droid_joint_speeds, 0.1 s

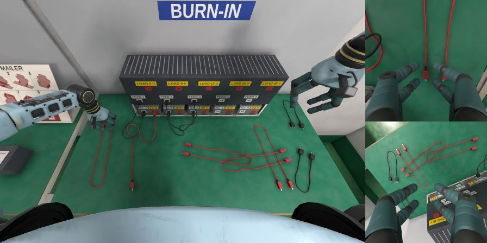R joints 119 81 -100 116 103 -105 -28, 389 -350 346, 1 0 -100, 42 91 0, 29, tips 18 -23 131, 19 23 131, -19 23 131, -19 -23 131. L joints 75 59 -101 79 86 -64 -61, 495 381 50, 0 0 -100, -12 99 0, 24, tips 19 20 131, 19 -20 131, -19 -20 131, -19 19 131. Torso joints 763. Base. Head 0 57. Camera 124 0 651, 55 0 -84, 0 -100 0

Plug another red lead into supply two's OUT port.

[0.00, 0.00, 0.00, 0.00, 0.00, 0.00, 0.00, 0.74, 0.000, 0.000, 0.000, 0.000, 0.000, 0.000, 0.000, 0.000, 0.000, 0.000, 0.000, 0.000, -0.11, -0.09, -0.02, -0.14, 0.00, 0.12, -0.04, 0.78, 0.000, 0.000, 0.000, 0.000, 0.000, 0.000, 0.000, 0.000, 0.000, 0.000, 0.000, 0.000, 0.000, 0.000, 0.000, 0.00, 0.00, 0.00]
